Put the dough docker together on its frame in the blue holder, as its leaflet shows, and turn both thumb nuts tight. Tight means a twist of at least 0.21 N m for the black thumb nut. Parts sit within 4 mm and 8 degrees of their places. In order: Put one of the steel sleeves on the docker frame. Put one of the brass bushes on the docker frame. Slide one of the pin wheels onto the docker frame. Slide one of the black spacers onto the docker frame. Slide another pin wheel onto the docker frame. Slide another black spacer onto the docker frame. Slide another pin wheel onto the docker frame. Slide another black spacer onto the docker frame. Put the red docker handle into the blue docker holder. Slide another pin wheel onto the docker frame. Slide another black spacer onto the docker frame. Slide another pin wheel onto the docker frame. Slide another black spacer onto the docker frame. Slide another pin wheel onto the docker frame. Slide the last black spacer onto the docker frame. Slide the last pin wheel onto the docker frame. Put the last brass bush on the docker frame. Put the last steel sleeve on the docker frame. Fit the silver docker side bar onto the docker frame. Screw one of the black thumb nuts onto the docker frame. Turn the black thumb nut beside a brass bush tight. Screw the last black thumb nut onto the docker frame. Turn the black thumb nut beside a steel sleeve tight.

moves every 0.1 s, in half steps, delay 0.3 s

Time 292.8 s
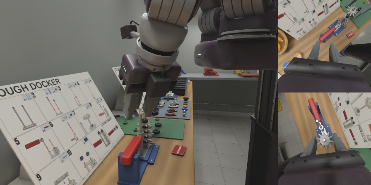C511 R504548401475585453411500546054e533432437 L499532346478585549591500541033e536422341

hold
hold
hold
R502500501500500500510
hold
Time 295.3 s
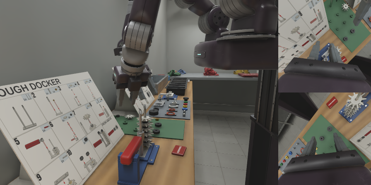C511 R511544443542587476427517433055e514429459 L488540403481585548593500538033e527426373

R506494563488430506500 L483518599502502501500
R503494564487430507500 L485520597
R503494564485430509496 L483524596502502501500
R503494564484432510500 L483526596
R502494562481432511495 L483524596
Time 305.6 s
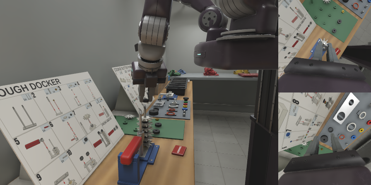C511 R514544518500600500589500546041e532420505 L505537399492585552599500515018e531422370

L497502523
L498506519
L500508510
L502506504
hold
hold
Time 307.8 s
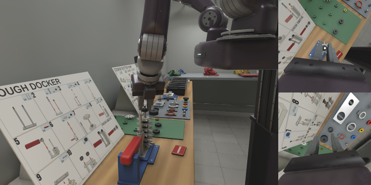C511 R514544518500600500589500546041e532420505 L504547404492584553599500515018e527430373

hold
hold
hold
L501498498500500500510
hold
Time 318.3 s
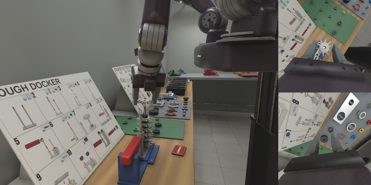C511 R514544518500600500589500546041e533421504 L505540403492585552599500515054e529424373

L501508498
L501506498
hold
hold
hold
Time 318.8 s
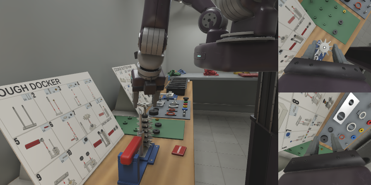C511 R514544518500600500589500546041e533421504 L504543403492585552599500515054e528427373

L503512500
L503526500
L501528498
L502524497
L502514497
L501508498
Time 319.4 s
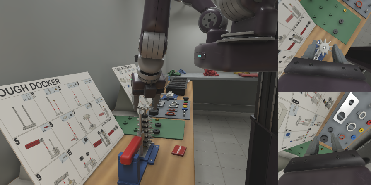C511 R514544518500600500589500546041e533421504 L505546403492585553599500515054e526430373

hold
hold
hold
L501500498500500500510
hold
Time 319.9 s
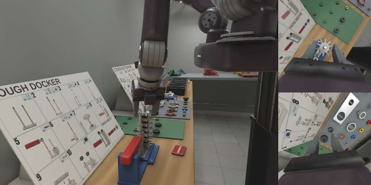C511 R514544518500600500589500546041e533421504 L505550403492585553599500515054e525434373

hold
hold
L504490488
L508476468
L512462469
L518452486500502500500
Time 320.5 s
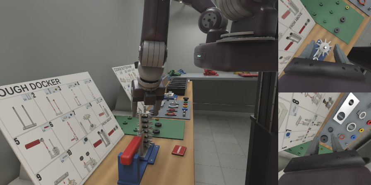C511 R514544518500600500589500546041e533421504 L505550403492585552599500515064e525434373

L521454522500504500500
L521468564501504498500
Re501500498 L520478592501506498500e511482560
Re502500497 L520482597e505482565
L520486597502504501500e512490563
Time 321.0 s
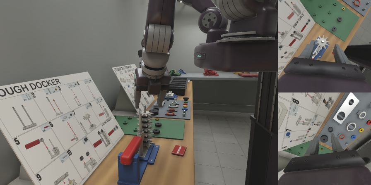C511 R514544518500600500589500546041e533421504 L508540400492585552599500514064e530424371

L522494596503504500500
L523506594503506500493
L520518594
L518532590503504500486
L517542585503504500500
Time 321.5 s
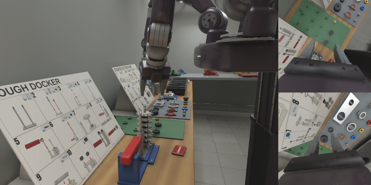C511 R514544518500600500589500546041e534421503 L513537426494585552599500511064e534421388

L518550580502504501493
L518554578502504501500
L518554575503504500493
L518554575503504500500
L517554572502504501494
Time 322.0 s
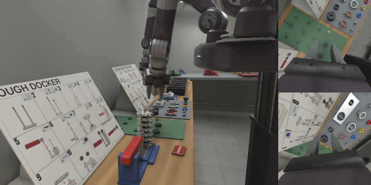C511 R514544518500600500589500546041e534421503 L517547451497585552600500507043e536433404

L515552562502504501500
L511548544
L506544522
L504532508
hold
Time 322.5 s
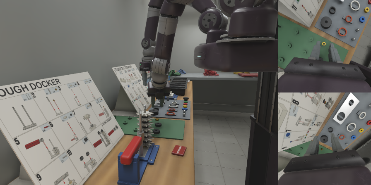C511 R514544518500600500589500546041e534421503 L521563471499585552600500502030e537449419

L501500498
hold
hold
L498518499
L497534498500502500500
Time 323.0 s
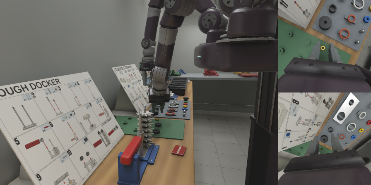C511 R514544518500600500589500546041e534421503 L522570474499585553600500502030e537457421

L497536498
L500532497
L501522496
L502510497
hold
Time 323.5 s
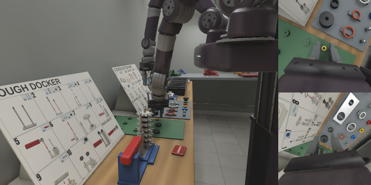C511 R514544518500600500589500546041e534421503 L521577474500585553600500501030e536462422

L501498498
hold
L501498498502500501482
hold
hold
hold
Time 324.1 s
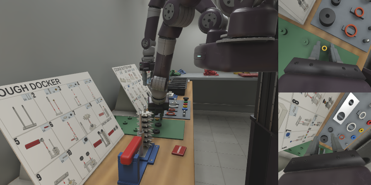C511 R514544518500600500589500546041e534421503 L521579474499585553600500501030e536466422

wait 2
L501478498
L501456496
L500434487
L499420476
L493420457498498499500
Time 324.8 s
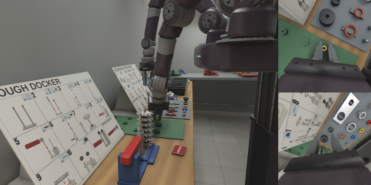C511 R514544518500600500589500546041e534421503 L521578474499584554600500502017e536464422

L488430435498494499500
L483440421500494500500
L484446414498494499500
L485450412498494499500
L484450414498494499500
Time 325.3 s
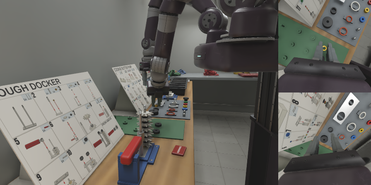C511 R514544518500600500589500546041e534421503 L519558465497584554600500504017e536445413

L484450414498496499500
L482450412497494500500
L484452411499494502500
L484452411500494500500
L483460408
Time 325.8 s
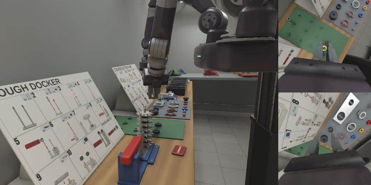C511 R514544518500600500589500546041e534421504 L514543442495584554600500509017e535429397

L481472404498496499500
Re501500498 L480486403e474480446
L482498407
L486508423
L492514445
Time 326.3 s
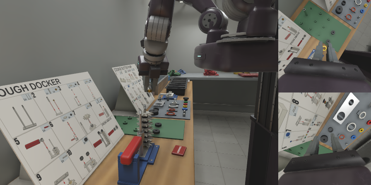C511 R514544518500600500589500546041e534421504 L509532417492584554599500515017e534417381

L496522469497500500500
L500526487
L501518496
hold
hold
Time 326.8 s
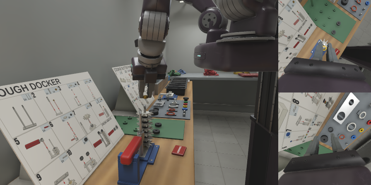C511 R514544518500600500589500546041e534421503 L505534400492584553599500515017e528419370

hold
L501500511
L499502524
L498504522
L500508513
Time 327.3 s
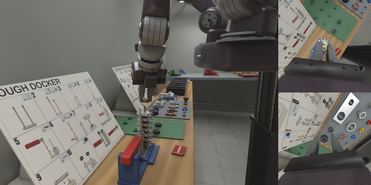C511 R514544518500600500589500546041e534421503 L505537400492585553599500515017e527421370

L502506504
hold
hold
hold
hold
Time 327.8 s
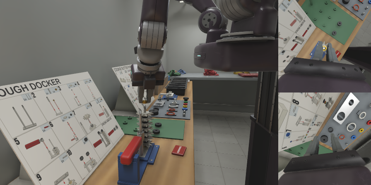C511 R514544518500600500589500546041e534421503 L504539404492585553599500515017e526423373

hold
hold
L502500501
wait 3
L502500497
L502504497
L502506497
L502508497
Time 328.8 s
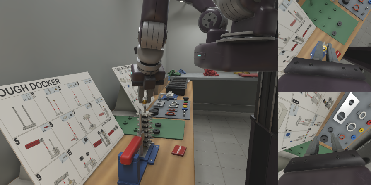C511 R514544518500600500589500546041e534421503 L504539404492585553599500515017e526423373

L501508498
L501508498
L501506498
hold
hold
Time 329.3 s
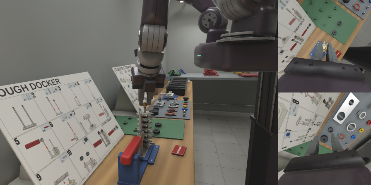C511 R514544518500600500589500546041e534421503 L505541404492585553599500515017e525425373

hold
L501514498
L501528498
L501522498
L502510497
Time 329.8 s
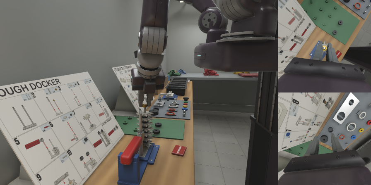C511 R514544518500600500589500546041e534421503 L504542404492585553599500515017e525425373

L502502497
hold
hold
hold
L501500498500500500510
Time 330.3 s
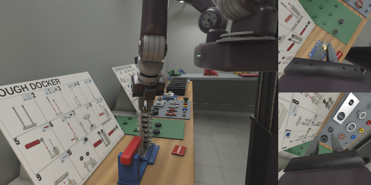C511 R514544518500600500589500546041e534421503 L505546404492585553599500515017e523430373

L501500498500500500509
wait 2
L505488487
L507474465
L498462468500498500500
L484456495500496500500
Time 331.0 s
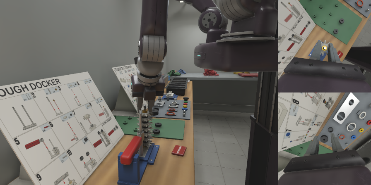C511 R514544518500600500589500546041e534421503 L504547404492585553599500515026e523430373

L467462532500494500500
L456476569500492500500
L451486591501490498500
L450488596501490498500
L450494593502490501500
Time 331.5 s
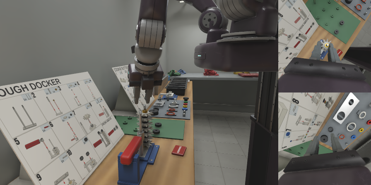C511 R515544518500600500589500546041e534421503 L501537402490585552598500518026e525422372

L451502591502490501500
L451510591502490501503
L451520591502490501500
L452530590502490501500
L453538585502490501500
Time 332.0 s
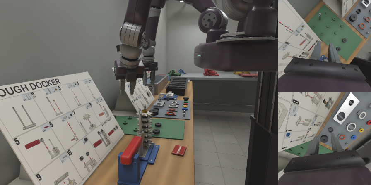C511 R514544518500600500589500546041e534421503 L487536427486585551596499527026e521424389

L455542584502490501500
L455542584503490502500
L457542578503490502504
L460544570500490503500
L470544555500492503500
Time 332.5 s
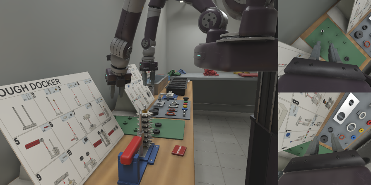C511 R514544518500600500589500546041e534421503 L473546452482585549594499535029e514436406

L482544532
L491532511
L497514500
hold
hold
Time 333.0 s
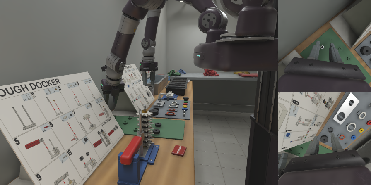C511 R514544518500600500589500546041e534421503 L464559469479585548591499542033e509452417

hold
L499518494
L499540492
L498550493
L499550494
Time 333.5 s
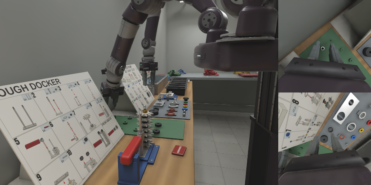C511 R515544518500600500589500546041e534421503 L464561470478585548591500542033e509455418

L502546497
L502540497
L501526498
L501512498
hold
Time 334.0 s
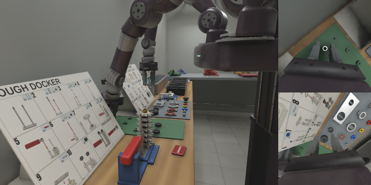C511 R514544518500600500589500546041e534421503 L463572469478585548591500542033e508467418

hold
hold
L502498497500500500476
hold
hold
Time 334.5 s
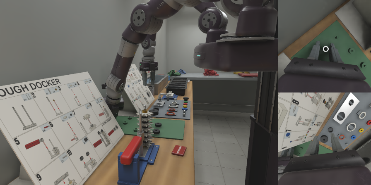C511 R514544518500600500589500546041e534421503 L463578469478585548591500542033e508471418

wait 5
L502498497
hold
hold
L504478495
L504458495
L505438494
L509424489
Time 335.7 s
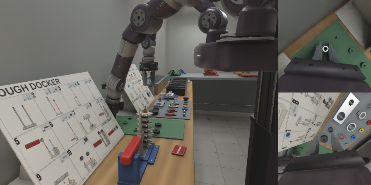C511 R514544518500600500589500546041e534421503 L463577469478585548591500542018e508471417

L517414478500502500500
L528412464500506500500
L540420450500508497500
L548430441500510497500
L549432437500512500500
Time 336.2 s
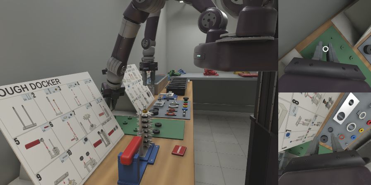C511 R514544518500600500589500546041e534421503 L465558465477584549591501541018e510454415

L551434435498512499500
L550438433500512497500
L547444427500512497500
L543456419498512499500
L538468413498510499500
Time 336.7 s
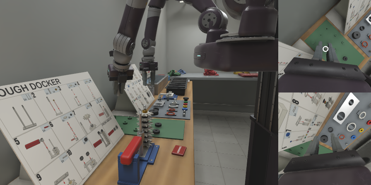C511 R514544518500600500589500546041e534421503 L478539449482584550595501533018e518432403

L531480405500510497500
L528490400498512499500
L525494400500512500500
L525496400500510500500
L529500401498508499500
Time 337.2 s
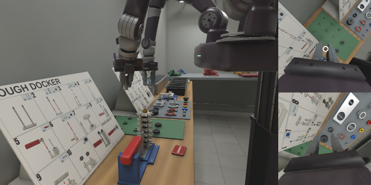C511 R515544518500600500589500546041e534421503 L488529426488584552597500523018e524419388

L534502402498506499500
L537504404498504499500
L538504410
L533510429
L524516450
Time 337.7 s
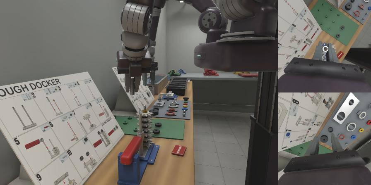C511 R514544518500600500589500546041e534421503 L495529399491584553599500516018e526416371

L514522473
L507526488
L504518495
hold
hold
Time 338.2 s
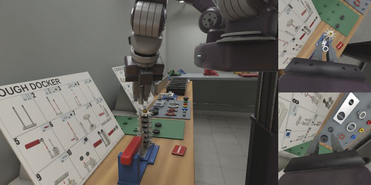C511 R514544518500600500589500546041e534421503 L501533385492584553599500515018e527418360

hold
hold
hold
hold
L500498500
hold
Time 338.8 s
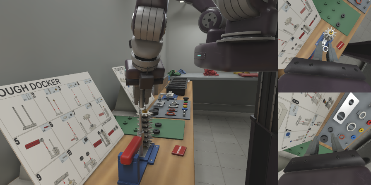C511 R514544518500600500589500546041e534421503 L501535384492585553599500515018e526420360

hold
hold
L502500514
L499502527
L500506523
L500508513
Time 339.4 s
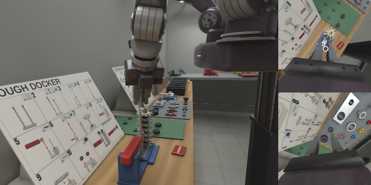C511 R514544518500600500589500546041e534421503 L501535385492584553599500515018e526420360

L501506506
hold
hold
hold
hold
